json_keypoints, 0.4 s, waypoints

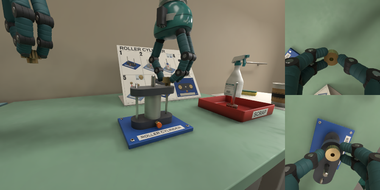R 461 -57 130, 1 1 -100, -71 -71 -1, 25, tips 0 -22 146, 12 20 147, -12 20 146. L 385 207 180, -1 1 -100, 45 89 0, 14, tips 0 16 145, 12 -16 146, -12 -15 146. Base. Head 1 13. Camera 193 2 140, 97 2 -22, 2 -100 0
{"right": {"points": [459.7, -57.1, 250.1, 476.6, -40.4, 130.3, 444.5, -72.6, 129.9], "thumb": [0.0, -22.1, 145.8], "index": [11.5, 20.5, 146.6], "middle": [-11.5, 20.4, 146.1]}, "left": {"points": [386.1, 206.2, 300.0, 392.6, 222.2, 180.0, 377.3, 191.5, 180.0], "thumb": [0.0, 16.3, 144.6], "index": [11.5, -15.5, 145.9], "middle": [-11.5, -14.8, 145.9]}, "base": [0.0, 0.0, 0.000], "head": [0.024, 0.223]}

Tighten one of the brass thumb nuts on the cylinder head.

{"right": {"points": [459.5, -57.4, 250.4, 473.2, -43.5, 130.6, 447.4, -70.1, 130.3], "thumb": [0.0, -16.6, 145.8], "index": [11.5, 16.0, 146.6], "middle": [-11.5, 16.9, 147.1]}, "left": {"points": [386.0, 206.3, 300.4, 389.4, 216.1, 180.4, 380.2, 197.9, 180.4], "thumb": [0.0, -2.5, 135.7], "index": [11.5, -3.4, 141.7], "middle": [-11.5, 3.3, 137.7]}, "base": [0.0, -0.1, 0.000]}
